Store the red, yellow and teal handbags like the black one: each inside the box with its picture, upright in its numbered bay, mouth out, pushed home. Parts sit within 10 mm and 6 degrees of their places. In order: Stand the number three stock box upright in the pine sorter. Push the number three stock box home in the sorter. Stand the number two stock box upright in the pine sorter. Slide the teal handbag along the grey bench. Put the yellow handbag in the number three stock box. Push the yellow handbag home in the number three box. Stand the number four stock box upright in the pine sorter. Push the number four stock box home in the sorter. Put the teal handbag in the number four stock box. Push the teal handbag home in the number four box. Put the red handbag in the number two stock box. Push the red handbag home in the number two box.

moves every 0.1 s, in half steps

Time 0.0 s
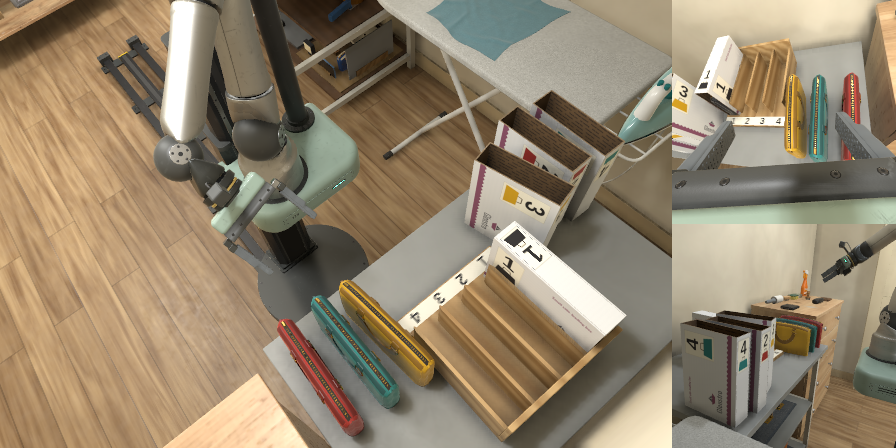C559 R454691353567563461436524427110e428625460

hold
R500494500
R500480500e500482500
R500468500e501464498
R500468500e499462497
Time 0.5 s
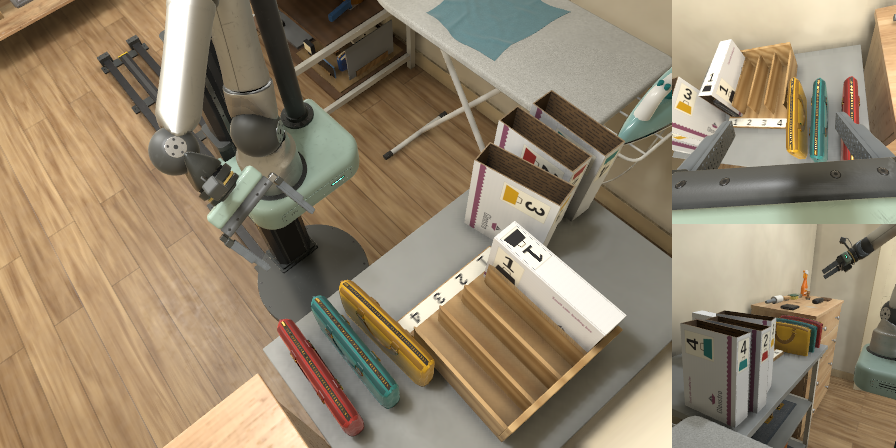C559 R454686353567563461435524427110e429621460

R500478500e498476499
Re500490500
hold
hold
hold
hold
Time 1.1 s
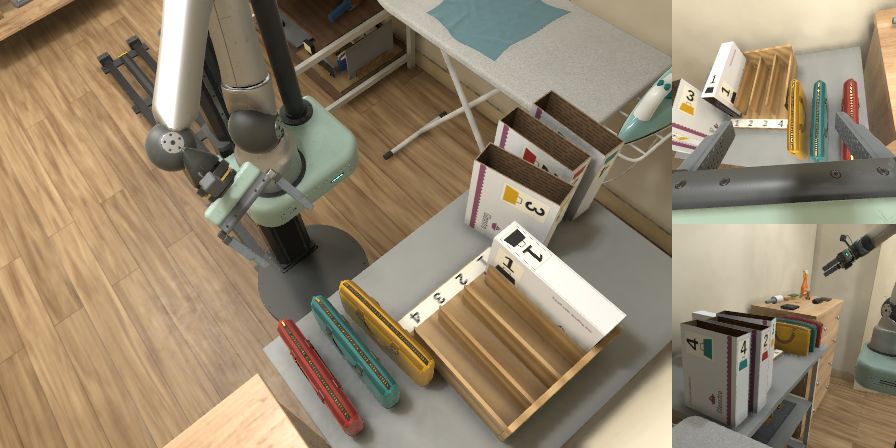C559 R454684353567563461435524427110e428618460

B496500505
B487500516
B476500530
B466501542
R499500502 B457503553
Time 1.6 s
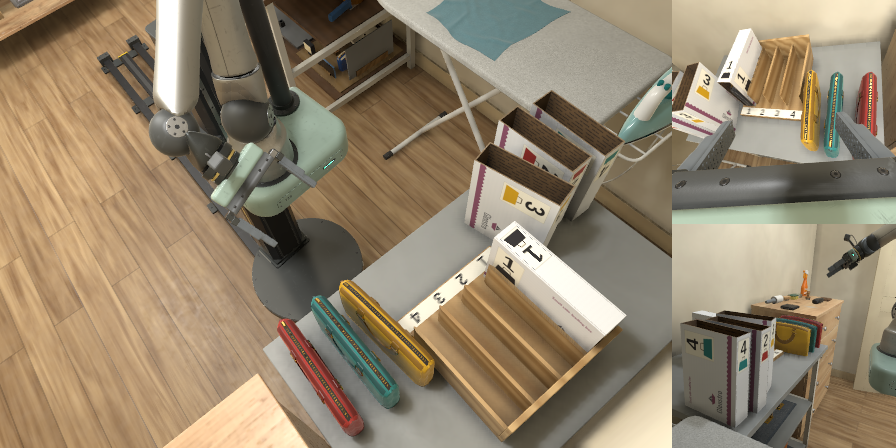C559 R456684366571563468443524421110e421618468

B450505562
B445508568
B442511571
B441514573
B444518572
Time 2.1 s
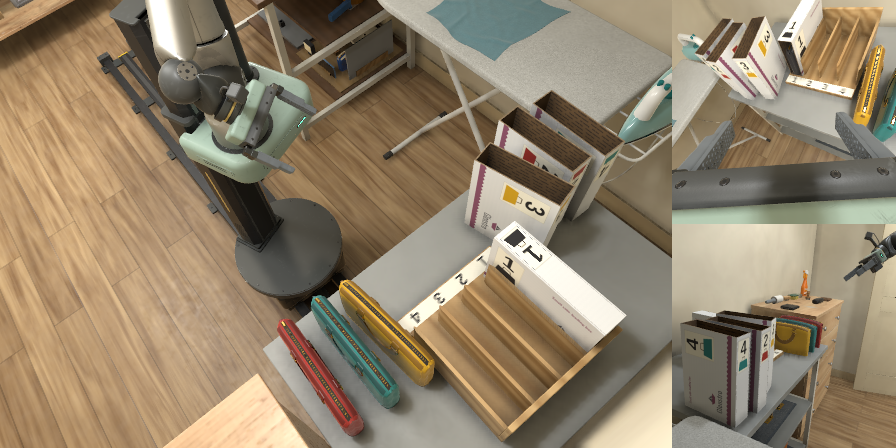C559 R458684407577563488467524409110e398618495

B449520568
B455520561
B463519552
B471516542
B480512530
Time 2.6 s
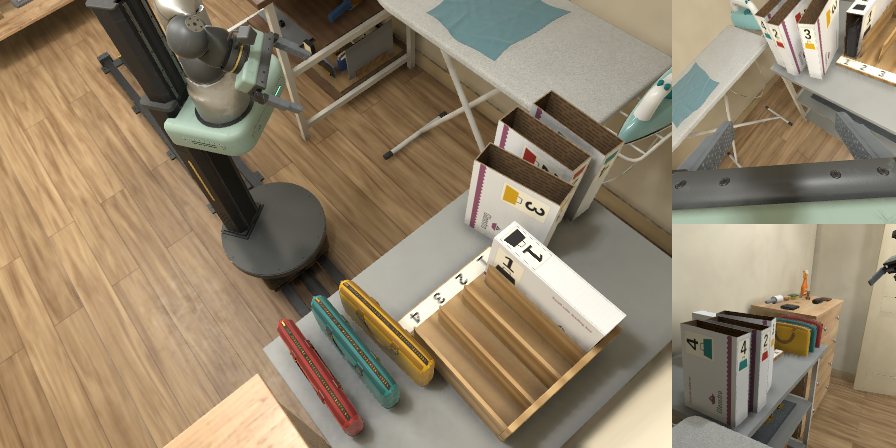C559 R458684440578563503485524404110e378618516

B489508517
hold
hold
hold
hold
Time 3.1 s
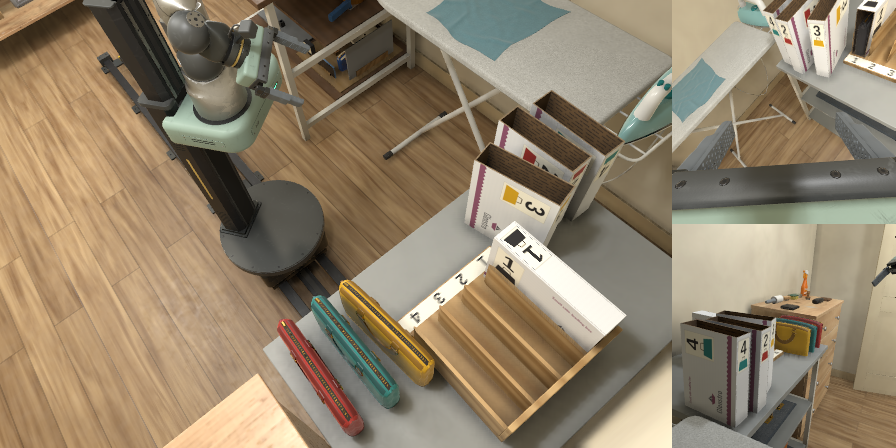C559 R458684444578563506488524404110e376618518

hold
hold
hold
R503502497497496501500
R507504492490490505500
R512508485480482507500e502494473
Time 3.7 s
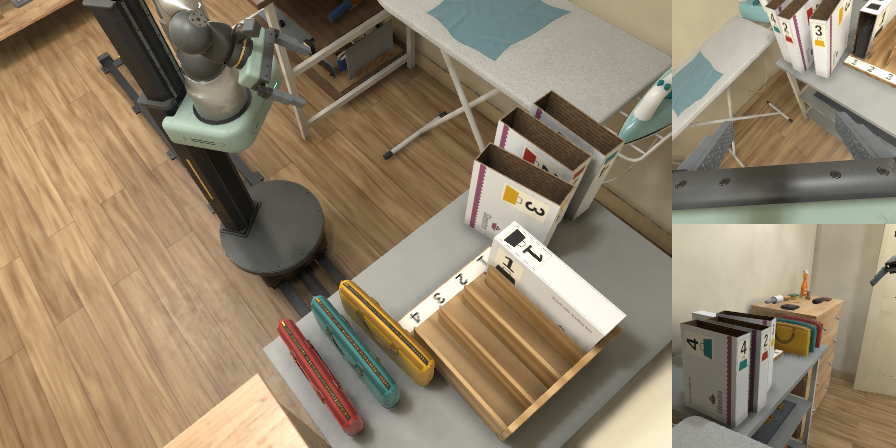C559 R459685443576565507493518402110e376618517

R517512479472472511500e504492461
R525514469465464514500e512492451
R533518463457458518500e520492443
R544520459450450519500e530492439
R554522454443442519500e541494437
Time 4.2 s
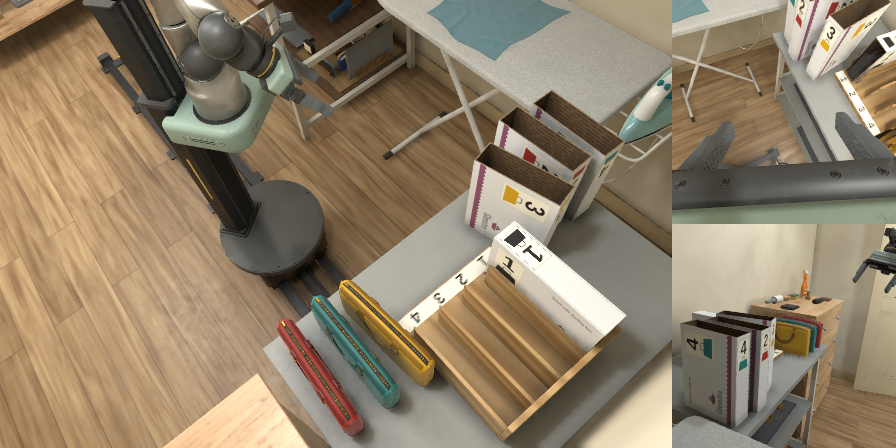C559 R468690434562578506534480408110e381616502

R565524452438436521500e552498436
R576524452436430523500
R588524454434426522500
R599522461434424522500e578514457
R606518470433422524500e586518471
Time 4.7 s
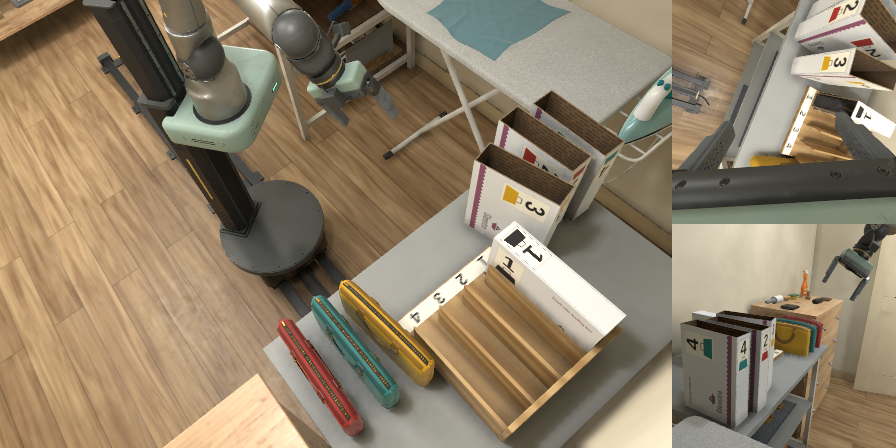C559 R492696422545589490586454477110e400617487

R614512482434422522500e587520484
R615508490436426521500e581522495
R613504502441430520500e576524503
R605502512447438516500e569524511
R594500519454446514500e558522516
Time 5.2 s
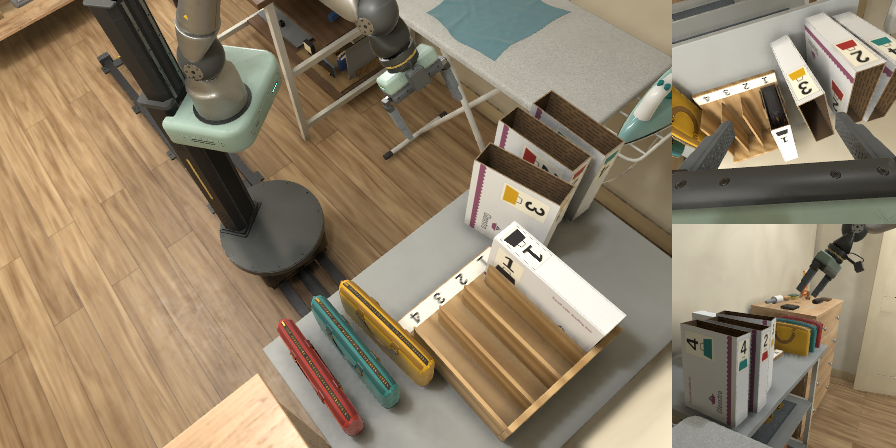C559 R523698422542585469580481557110e422623486

R578496521461456513500e547518516
R559496518471466508500e533514515
R539498515481478505500
R521500508490490503500
R507500503496496500500
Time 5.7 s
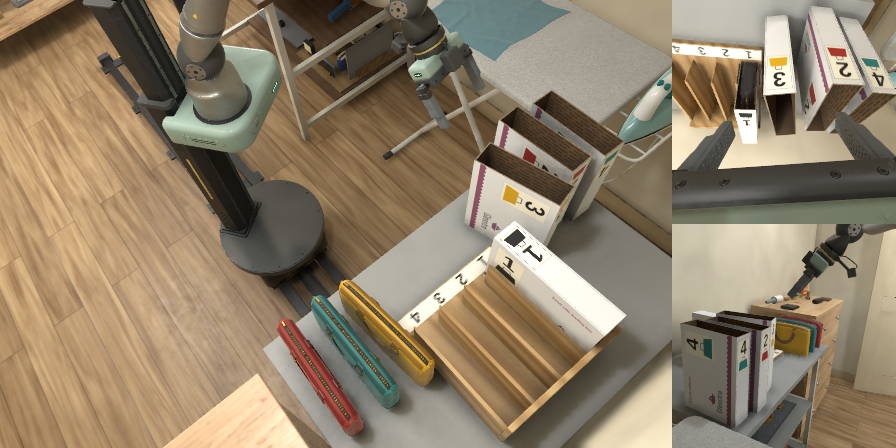C559 R535698426544581462565500576110e431627489

hold
hold
hold
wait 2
R499500497
hold
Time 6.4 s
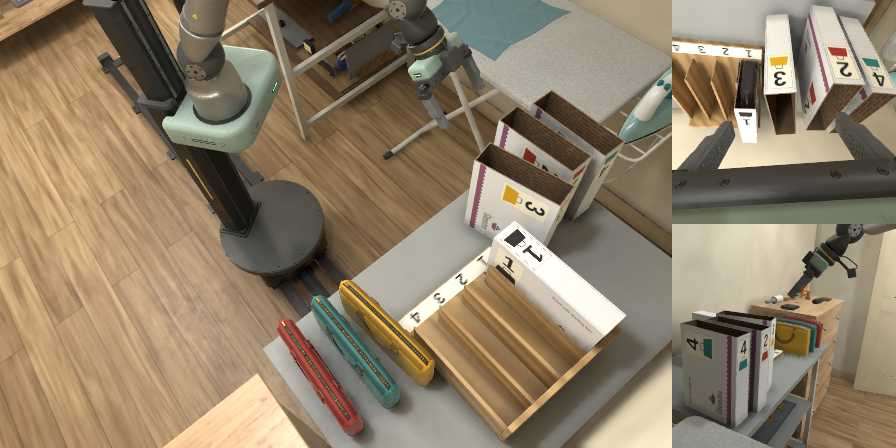C559 R535698426545581462564500576110e431627489

hold
hold
R514520486500500500466
R528540472
R541558460502502501500
R545564455
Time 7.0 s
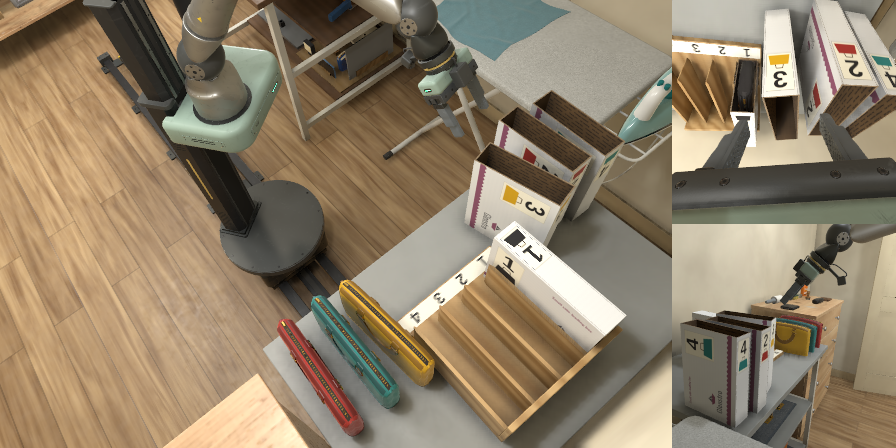C559 R540705420544581462565500576076e439632485

R546570453
R546570453
R544566459499500497500
R540560464
R535552470
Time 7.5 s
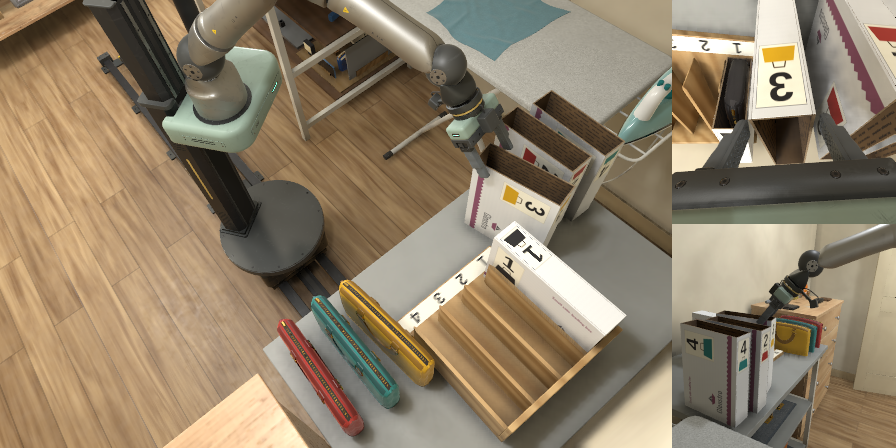C559 R553724408544581462565500576076e453647475

R528542477
R516524487
R503508497500500500500
hold
hold
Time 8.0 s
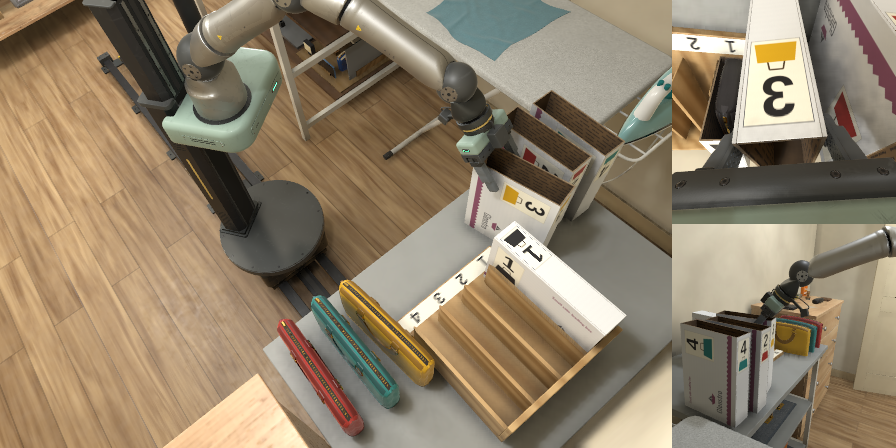C559 R557730405545581462565500576076e457653472

R500500500500500500477
R500498500
hold
hold
R500496500
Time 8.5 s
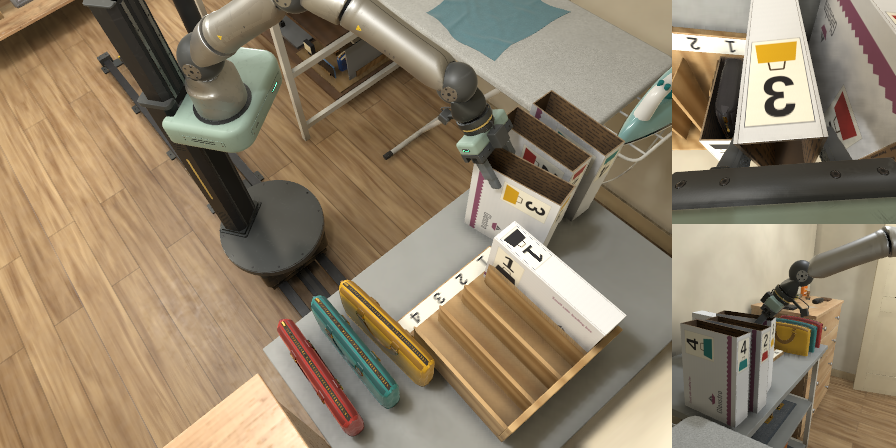C559 R557730405544581462565500576057e457653472

R500482500
R500464500
R500458500
R500462500
R500478500
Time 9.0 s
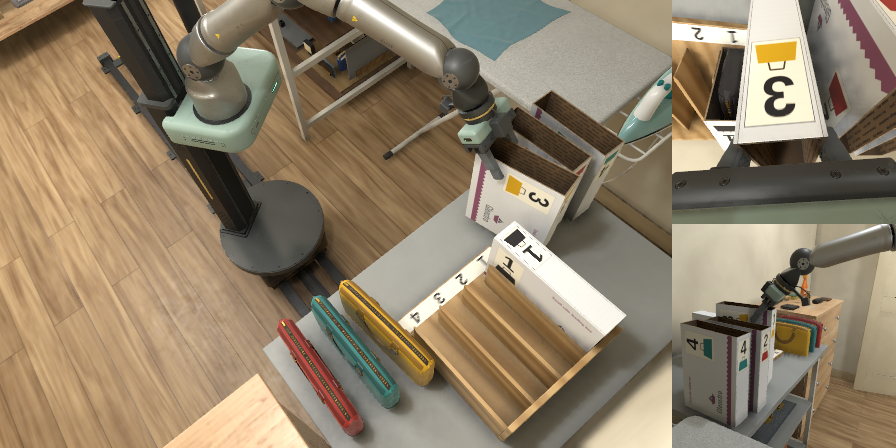C559 R557722405544581462565500576057e456651473

hold
hold
R478500513
R451500528500502500500
R429496535
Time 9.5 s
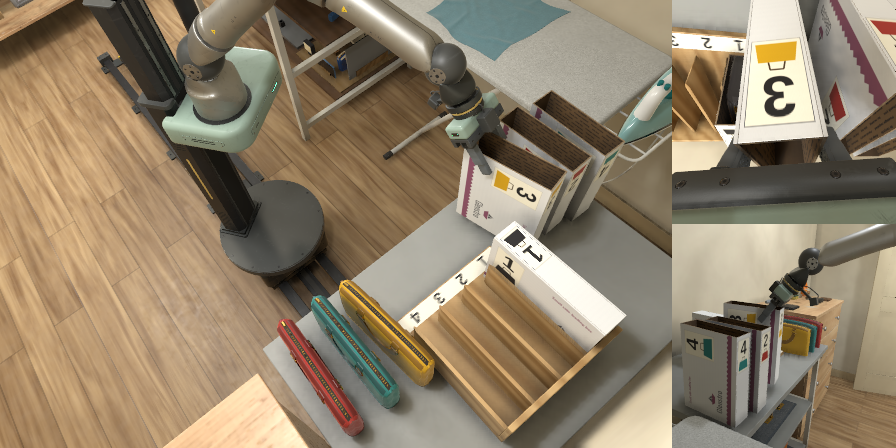C559 R549721409545581461566500575057e452645476

R418500531500504500500
R408500510500506500500
R407500486502508501500
R412500460502510501500
R421500444499512502500
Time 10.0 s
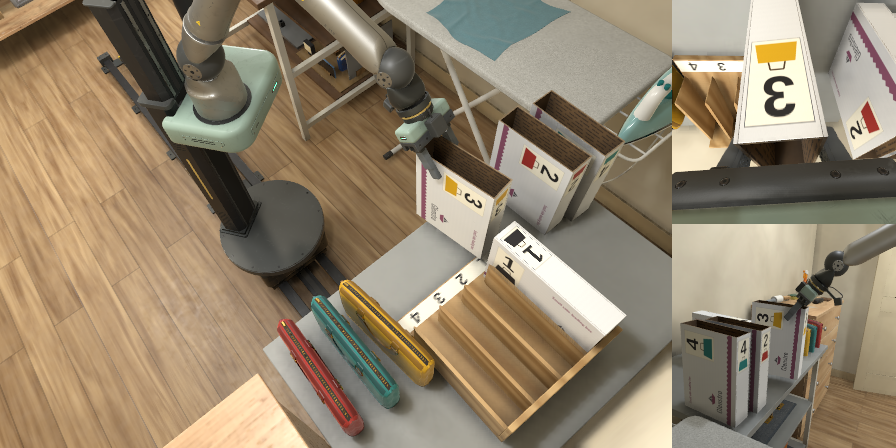C559 R525721406542581459571499570057e437632480

R425500437499512502500
R426500435500512500500
R426500435500510500500
R431500439500510500500
R442500450500510500500
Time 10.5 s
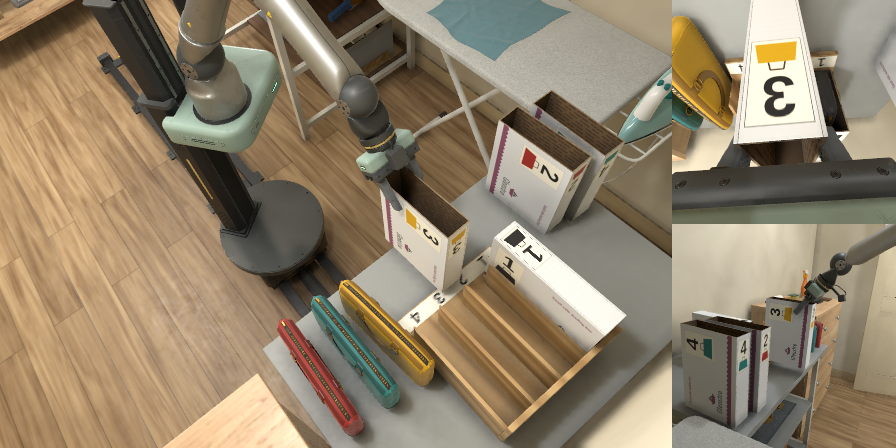C559 R506721390537581455578499563057e429630473

R455500461500506500500
R476500478500504500500
hold
hold
hold
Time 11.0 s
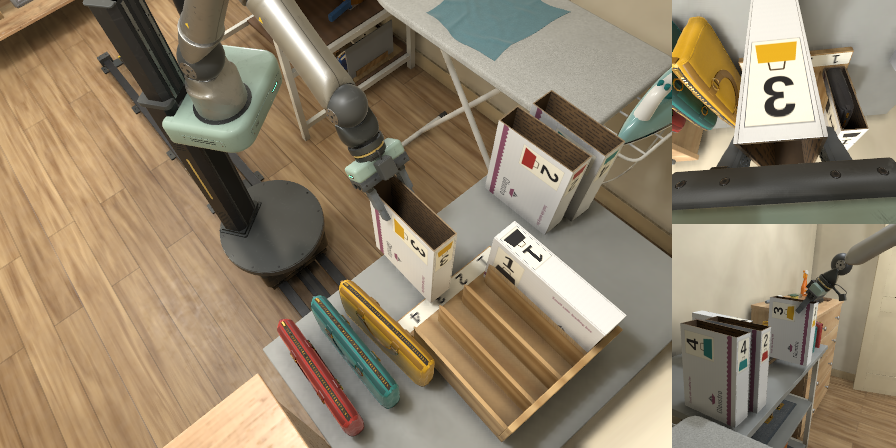C559 R501721384536581454580499560057e427629471

R515496478491500495500
R532494456483500489500
R543494444479500483500
R546494441476500480500
R544498440473500481500
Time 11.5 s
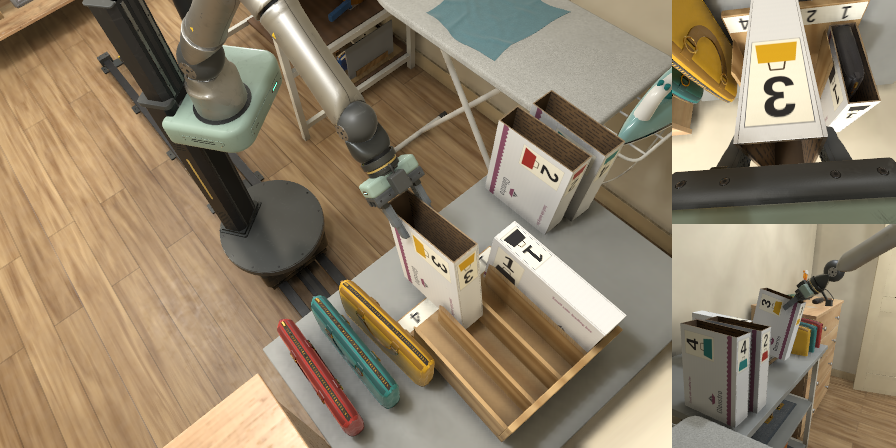C559 R511720371546566440580499560057e433634467

R541504443473500481500
R538508452474500479500
R531514458474500479500
R525520469473500481500
R516526480475500482500
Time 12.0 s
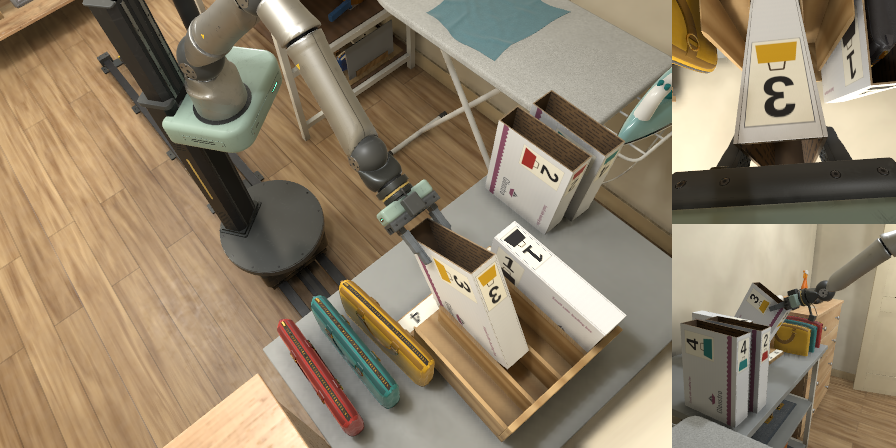C559 R519723360555542428580500561057e444644462

R503534497479500483500
R489540513485500488500
R476544529
R472556541503500503500
R472562541507500505500
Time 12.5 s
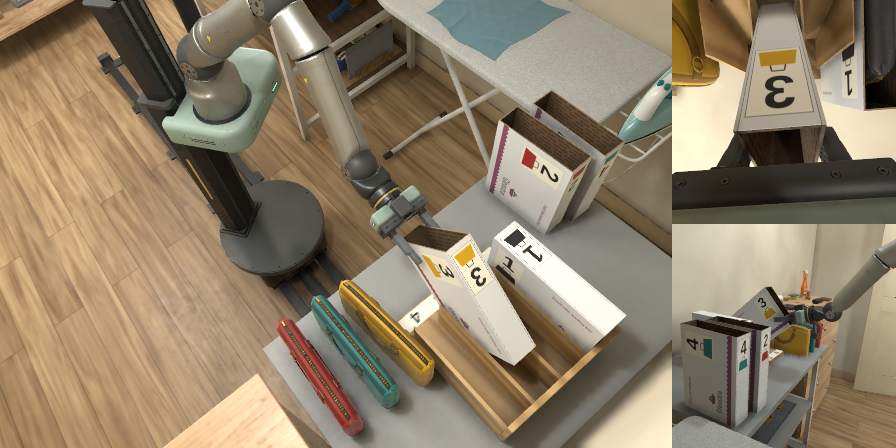C559 R515733365558528424579500561057e450650462

R475570533509500505500
R487584517512500509500
R503592499514500509500
R512594485514500509500
R517590477514500509500
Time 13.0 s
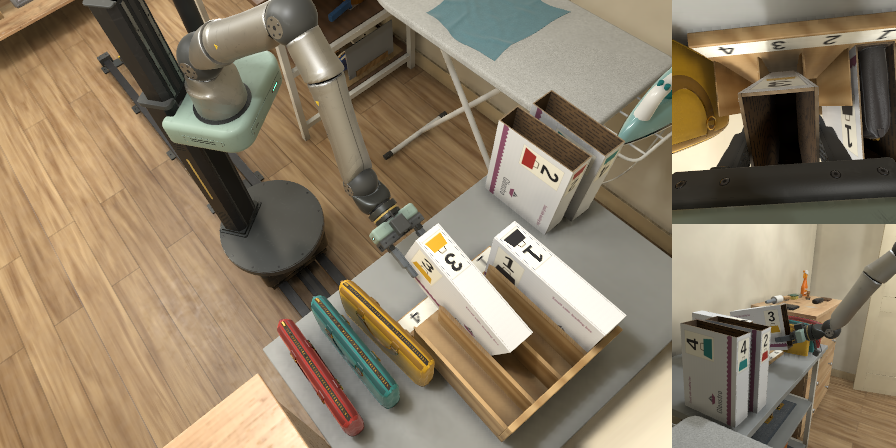C559 R513755367557536426580500561057e455660457

R524584471514500509500
R527574463514500509500
R530554460
R530526460507500505500
R520508476
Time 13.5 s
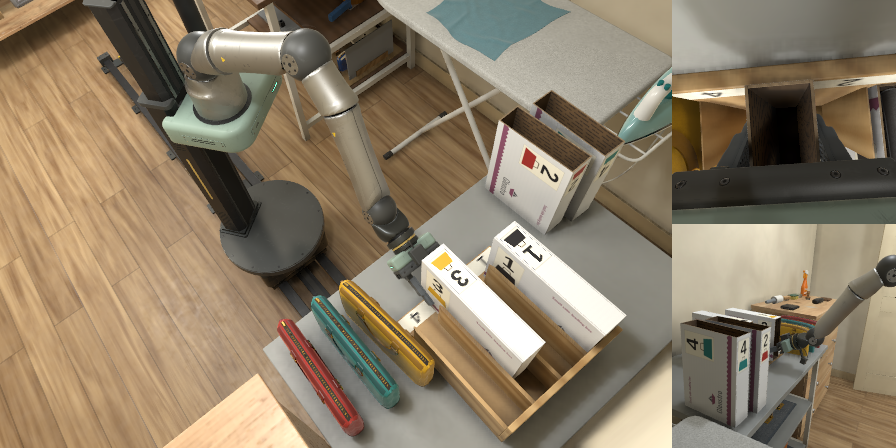C559 R521771357554544428580500560057e460675449

hold
R500500500
hold
R500500500502500501510
R500500500502500501509
hold
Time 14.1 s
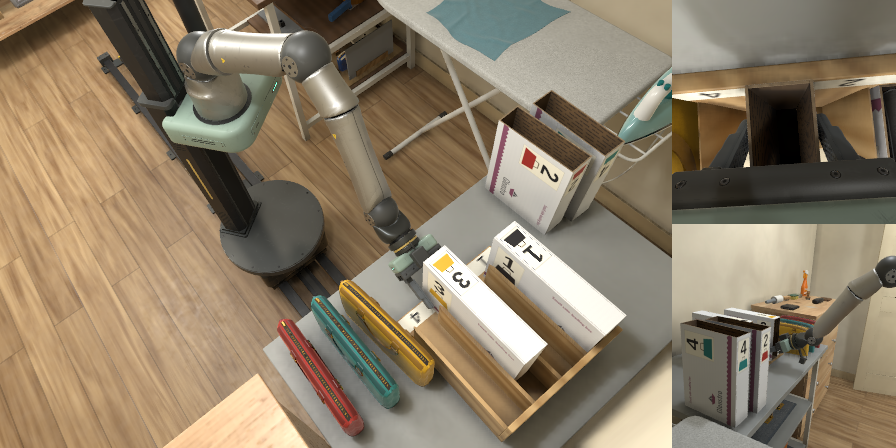C559 R522771356554545429580500560066e460676448

hold
R497498503502500501500
R483490521505500504500
R468478544508500507500
R464474550509500505500
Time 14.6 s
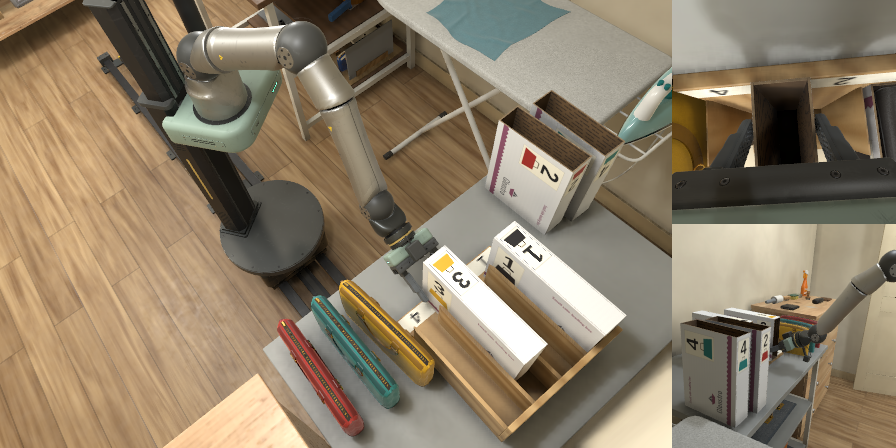C559 R518769361553549431580500560066e458669451

R466478545509500505500
R479488526
hold
hold
R501500498500500500481
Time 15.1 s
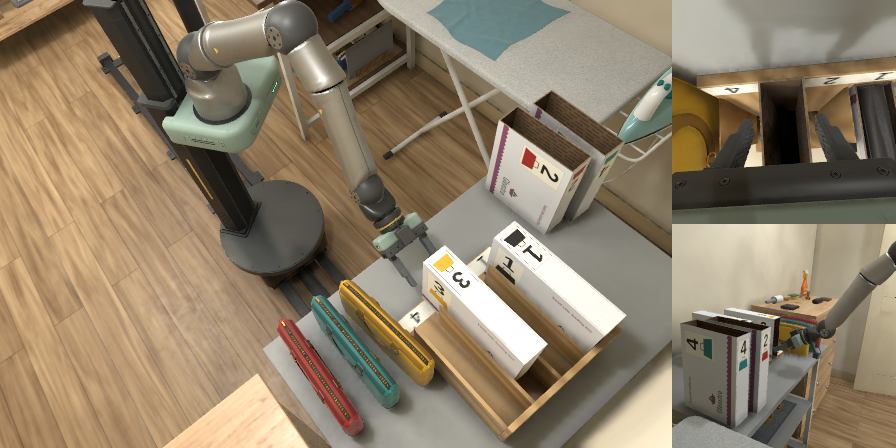C559 R514766367552553433580500560066e455662453

R500498500
hold
hold
R501500496
R510500485
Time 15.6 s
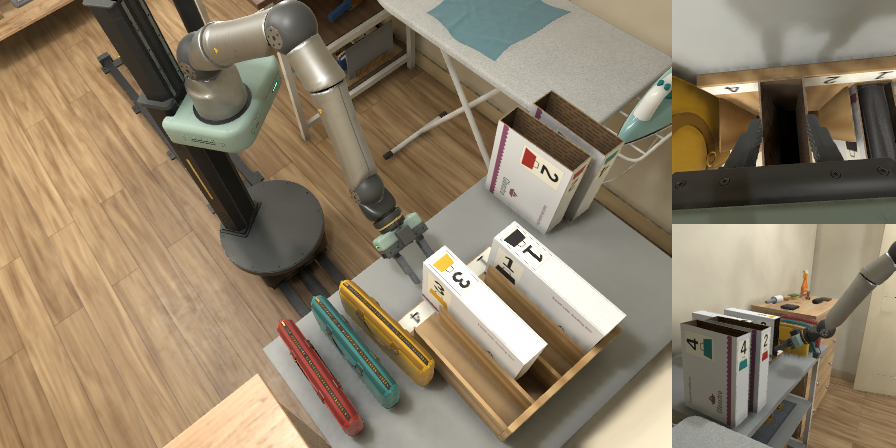C559 R514765367552553432580500561047e455662453

R521502472
R526502465
R527500463
R529498464
R525500469
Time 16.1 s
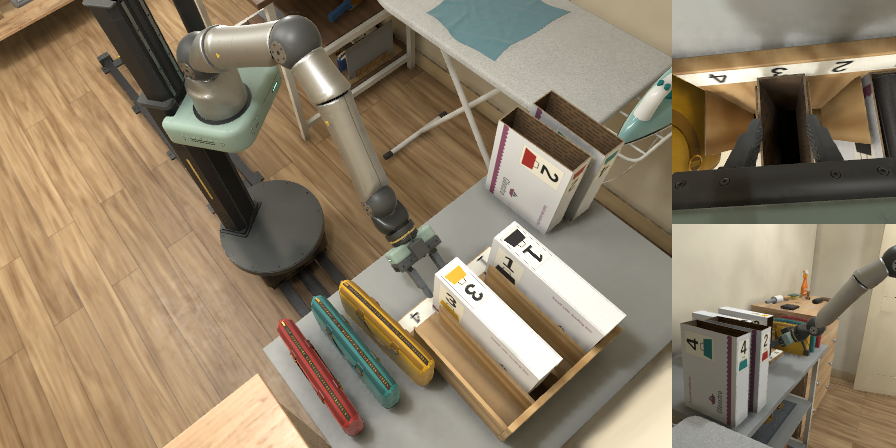C559 R520765359552553432580500560047e456668449

R513500482
hold
hold
hold
hold
R488490521
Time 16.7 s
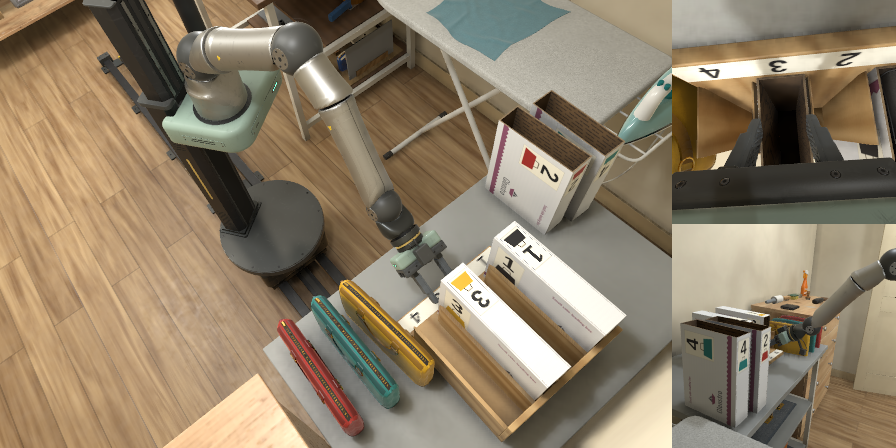C559 R522765356552553433580500560047e456670448

R478478547502500501496
R492462565505500504500
R513454571506500507496
R529448575508500507500
R537446576509498505497
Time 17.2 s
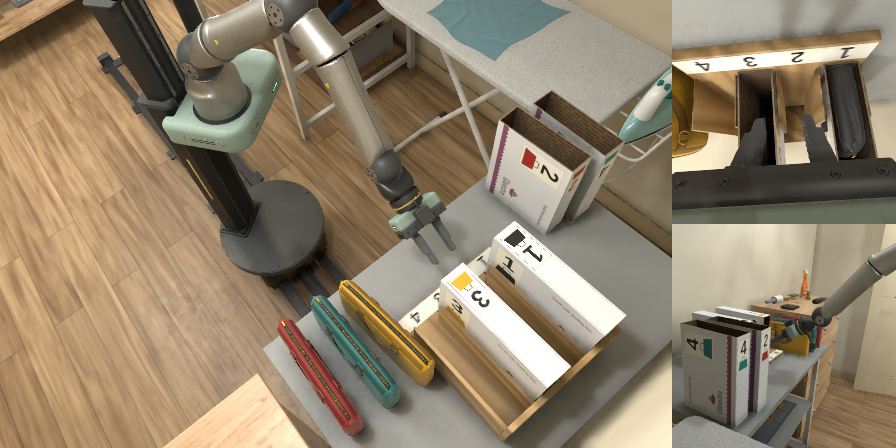C559 R523755373550558435579500561039e456657462

R542446576509498505500
R542448576510500508496
R542446576510500508500
R542446574508500507496
R542446574508500507500
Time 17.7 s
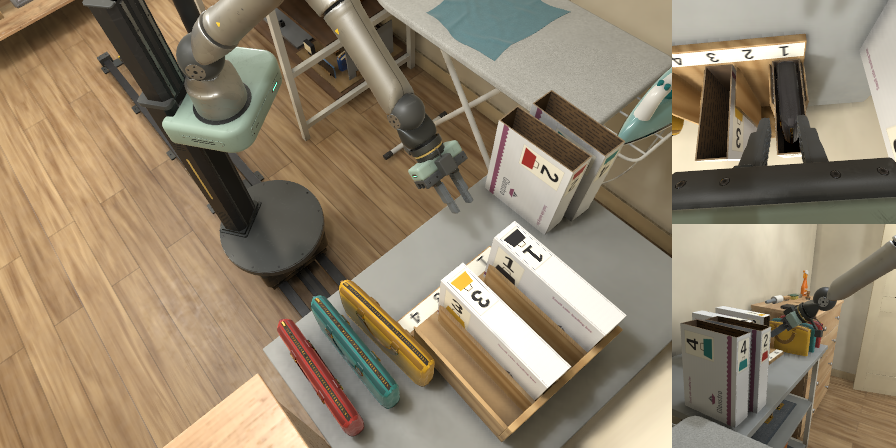C559 R535738397546567442579500562028e457649484

R544446577508500507497
R541446573508500507500
R541446573508500507497
R541446573509500505500
R542446576510498506500
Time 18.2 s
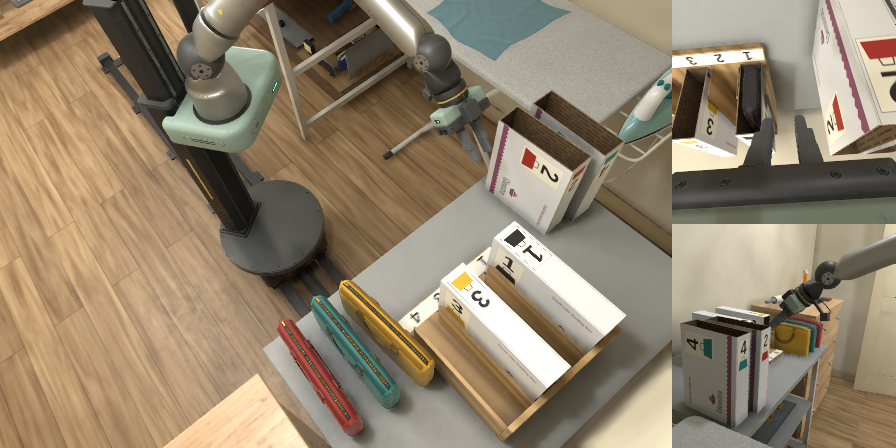C559 R546724416542573447579500562022e457648502

R541448573510498508500
R541450573508500507500
R535456565507500505500
R528464549505500504500
R516478525503500503500
